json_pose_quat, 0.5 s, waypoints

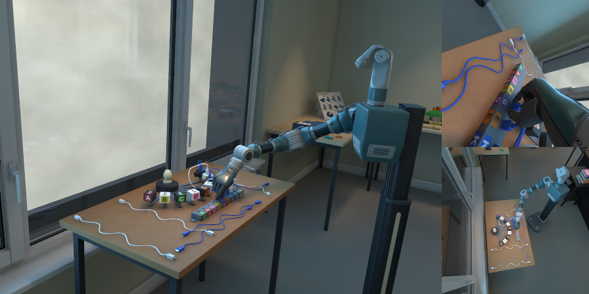R 674 55 46, 32 -11 -94, 37 93 2, 5, tips 16 35 124, 15 65 126, 7 45 63, -10 43 56, -22 42 51. Base. Camera 513 1655 714, 10 -96 -26, -99 -12 7
{"arm": {"position": [0.674, 0.055, 0.046], "rotation": [0.173, 0.189, 0.966, -0.025], "gripper": 0.005, "thumb": [0.016, 0.035, 0.124], "index": [0.015, 0.065, 0.126], "middle": [0.007, 0.045, 0.063], "ring": [-0.010, 0.043, 0.056], "little": [-0.022, 0.042, 0.051]}, "base": [0.000, 0.000, 0.000]}

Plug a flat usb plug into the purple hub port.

{"arm": {"position": [0.675, 0.055, 0.056], "rotation": [0.147, 0.190, 0.971, -0.025], "gripper": 0.019, "thumb": [0.015, 0.022, 0.124], "index": [0.015, 0.068, 0.125], "middle": [0.006, 0.044, 0.071], "ring": [-0.010, 0.041, 0.063], "little": [-0.022, 0.040, 0.056]}}
